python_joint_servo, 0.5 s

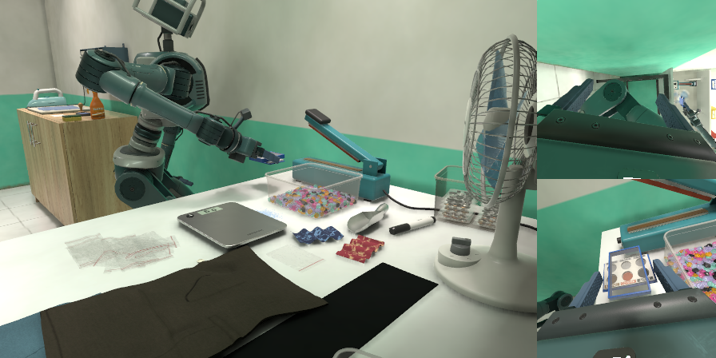R joints 76 128 -109 126 -15 27 -101, 298 -415 850, 77 45 -46, 51 -86 0, 89. L joints -10 46 -102 45 64 95 58, 78 343 513, 80 -57 -18, -8 -41 91, 110. Torso joints 286. Base. Camera 86 -1528 1103, 19 94 -27, 98 -20 -1
right.servo_j([1.326, 2.228, -1.903, 2.192, -0.259, 0.474, -1.771])
right.gripper.move(0.089)
left.servo_j([-0.175, 0.798, -1.786, 0.792, 1.112, 1.666, 1.008])
left.gripper.move(0.110)
torso.move(0.286)
base.move(0.000, 0.000, 0.000)

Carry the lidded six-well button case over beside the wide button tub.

right.servo_j([1.540, 2.141, -2.223, 2.081, -0.232, 0.429, -1.951])
right.gripper.move(0.079)
